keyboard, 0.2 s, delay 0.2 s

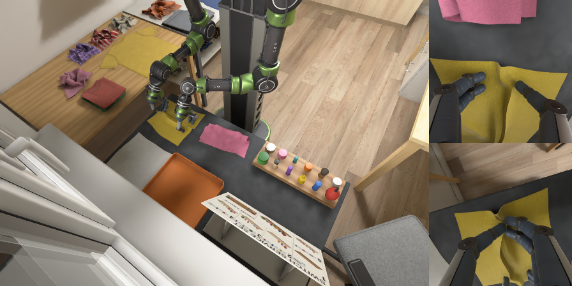R -355 967 808, -1 100 0, 71 1 70, 0, tips 0 1 143, 12 15 146, -12 14 146. L -209 983 706, 0 100 0, -56 0 -83, 50, tips 0 34 146, 12 -33 147, -12 -33 147. Base. Camera 1000, -6 85 52, 100 7 0

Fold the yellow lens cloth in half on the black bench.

L> f1 x13 thumb 0 -3 0 middle 0 2 0
